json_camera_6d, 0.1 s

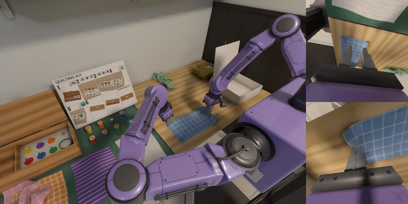R 342 58 938, -2 75 66, -91 26 -33, 4. L 69 95 756, 27 59 76, -57 -54 62, 30. Base. Camera 717, -2 -74 -67
{"right": {"position": [0.342, 0.058, 0.938], "rotation": [0.415, 0.607, -0.678, -0.910, 0.258, -0.326], "gripper": 0.004}, "left": {"position": [0.069, 0.095, 0.756], "rotation": [-0.776, 0.602, -0.185, -0.567, -0.540, 0.622], "gripper": 0.030}, "base": [0.000, 0.000, 0.000]}

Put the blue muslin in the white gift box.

{"right": {"position": [0.339, 0.052, 0.930], "rotation": [0.415, 0.604, -0.681, -0.909, 0.253, -0.331], "gripper": 0.004}, "left": {"position": [0.069, 0.095, 0.756], "rotation": [-0.777, 0.602, -0.185, -0.567, -0.540, 0.622], "gripper": 0.030}, "base": [0.000, 0.000, 0.000]}
